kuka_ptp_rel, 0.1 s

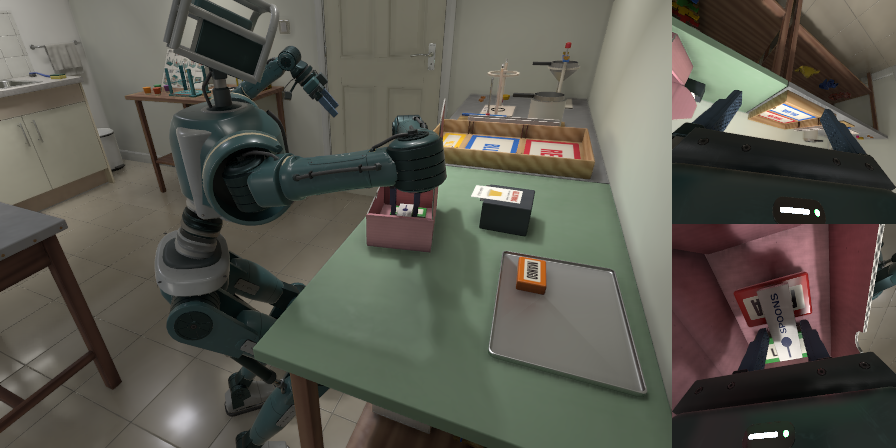R joints 105 38 -102 109 100 -84 13, 421 -135 846, -1 -1 -100, -83 55 0, 44. L joints -10 86 46 128 96 -83 20, 390 337 1010, 60 -21 -77, 32 95 0, 110. Torso joints 249. Base. Camera 0 -946 1312, 25 84 -48, 95 -31 -5

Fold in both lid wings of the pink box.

R: PTP_REL {A1 1.49, A2 0.39, A3 1.31, A4 0.57, A5 1.75, A6 -1.71, A7 0.36}
L: PTP_REL {A1 0.19, A2 -3.72, A3 0.17, A4 0.45, A5 -0.18, A6 1.20, A7 -3.67}
